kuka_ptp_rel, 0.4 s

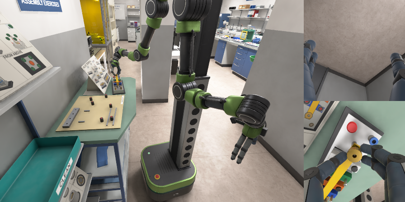R joints 64 22 70 39 -97 83, 365 -650 100, 0 -1 -100, -81 -58 1, 22, tips 0 -21 144, 12 19 147, -12 19 146. L joints 100 0 110 -44 -108 -94, -59 575 170, -4 6 -100, -95 -33 2, 126, tips 0 75 145, 12 -74 147, -12 -74 147. Torso joints 793. Base. Camera 447 871 649, -26 -82 -51, -96 29 2

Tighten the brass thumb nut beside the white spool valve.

R: PTP_REL {A1 -1.14, A2 3.48, A3 -5.36, A4 -4.76, A5 -7.92, A6 -14.57}
R: GRIP(24.5)
R: SET_index({index_x 0.0, index_y 2.7, index_z 0.1})
R: SET_middle({middle_x 0.0, middle_y 2.1, middle_z 0.1})
